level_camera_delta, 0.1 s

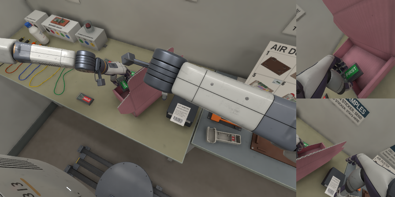R 49 430 283, 0 100 0, 43 0 90, 96, tips 15 -12 123, 21 106 124, 4 106 125, -13 107 122, -28 104 102. L -173 617 427, 0 100 0, -88 0 -47, 40, tips 16 -18 124, 21 -74 125, 4 -73 125, -12 -73 121, -28 -70 109. Base. Camera 734, -6 88 47, 100 7 0

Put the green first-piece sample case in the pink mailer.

R500500500500500500500 L537498479500518500485t501482497i500510498m500506499r500502499l500500500 B500500500
